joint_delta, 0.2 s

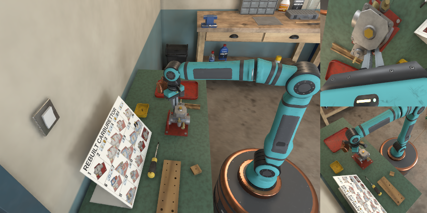R joints -4 -1 101 2 82 33, 637 47 117, -5 3 -100, 48 88 0, 9. Camera 338 846 871, 33 -67 -66, -91 -41 -4

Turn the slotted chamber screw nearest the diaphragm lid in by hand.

R500500500500500500499
